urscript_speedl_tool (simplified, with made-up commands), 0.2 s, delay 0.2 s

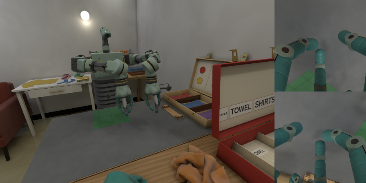R -72 340 619, 11 99 -12, -12 14 98, 26, tips 0 -39 147, 10 6 147, -11 6 147. L 88 338 642, 10 99 -12, 13 -14 -98, 26, tips 0 40 146, 10 -6 147, -10 -6 147. Base. Camera 484, -1 34 94, 100 3 0

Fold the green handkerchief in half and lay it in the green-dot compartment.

right: speedl(in_tool([-0.013, 0.000, 0.003, 0.00, 0.00, 0.00]), a=5)
right: rq_move(209)
right: set_thumb([0.000, 0.000, 0.000])
right: set_index([0.000, 0.000, 0.000])
right: set_middle([0.000, 0.000, 0.000])
left: speedl(in_tool([0.012, -0.001, 0.004, 0.00, 0.00, 0.00]), a=5)
left: rq_move(209)
left: set_thumb([0.000, 0.000, 0.000])
left: set_index([0.000, 0.000, 0.000])
left: set_middle([0.000, 0.000, 0.000])
set_base([0.001, 0.004, 0.00])
